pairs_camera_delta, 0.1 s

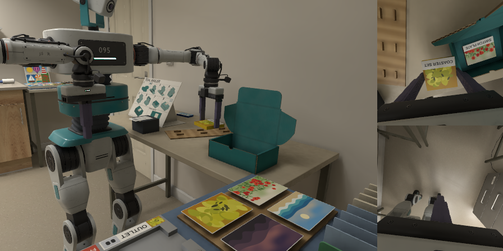R -341 31 874, -2 97 25, -69 17 -71, 0. L 94 -14 1189, -3 96 26, 53 24 -81, 100. Base. Camera 415, 2 -97 -26

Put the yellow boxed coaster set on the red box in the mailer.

R: position x=+0 y=+0 z=+0 rotation rx=+0.1 ry=+0.0 rz=+0.0 | L: position x=+30 y=+12 z=-41 rotation rx=-0.5 ry=-3.3 rz=-1.3 grip=-4
